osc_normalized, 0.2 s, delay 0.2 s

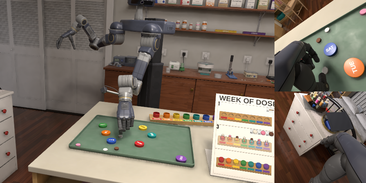R 420 -370 1101, 0 0 -100, 97 -26 0, 96, tips 15 -12 123, 21 106 124, 4 106 125, -13 107 122, -28 104 102. L 499 572 829, 0 0 -100, -52 -86 0, 16, tips 17 -25 106, 17 -69 108, 6 -44 74, -10 -40 66, -21 -39 60. Base. Camera 1013 1368 1290, -57 -77 -27, -81 58 7

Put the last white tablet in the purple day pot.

[0.000, 0.000, 0.000, 0.000, 0.000, 0.000, -1.00, 0.000, 0.000, 0.000, 0.000, 0.000, 0.000, 0.000, 0.000, 0.000, 0.000, 0.000, 0.000, 0.000, 0.000, 0.000, -0.007, 0.005, -0.069, 0.000, 0.000, 0.000, 0.66, 0.000, 0.000, 0.000, 0.000, 0.000, 0.000, 0.000, 0.000, 0.000, 0.000, 0.000, 0.000, 0.000, 0.000, 0.000, 0.000, 0.000, 0.000]
